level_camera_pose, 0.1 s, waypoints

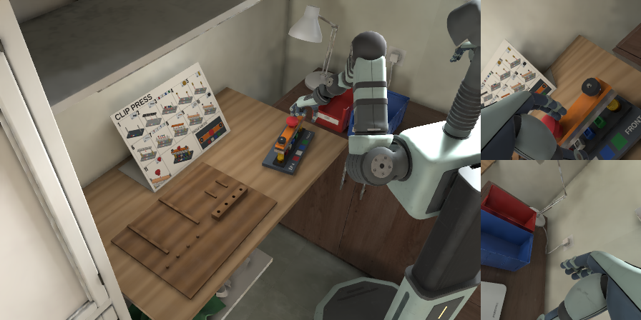R 761 774 1286, 0 100 0, -30 0 96, 81, tips 13 -10 103, 18 89 104, 3 90 105, -11 90 102. L 227 943 1222, 0 100 1, 90 0 -44, 53, tips 12 -6 104, 20 -71 105, 6 -73 105, -9 -34 56. Base. Camera 1091, 0 69 73, 100 0 0
R690694572500600500470500596081t500500500i500500500m500500500r500500500 L557736556500600501590500456053t500500500i500500500m500500500r500500500 B500500500

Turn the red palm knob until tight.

R690693571500600500470500596081 L559736549500600499590499456052i500499500m500506499r500500499
